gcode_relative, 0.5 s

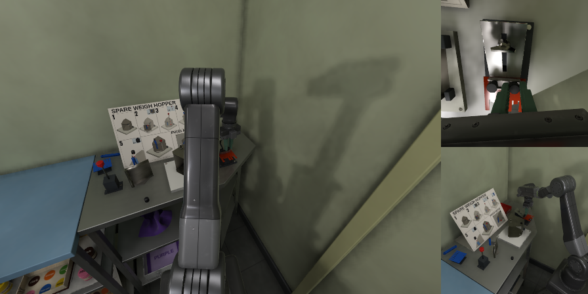R 606 -209 79, 0 1 -100, 34 -94 -1, 17. Base. Camera -82 -19 601, 79 -17 -59, -21 -98 0

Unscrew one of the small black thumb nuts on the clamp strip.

G91 G1 X-0.1 Y0.1 Z0.0 A-0.7 B-0.1 C64.0 S9.5
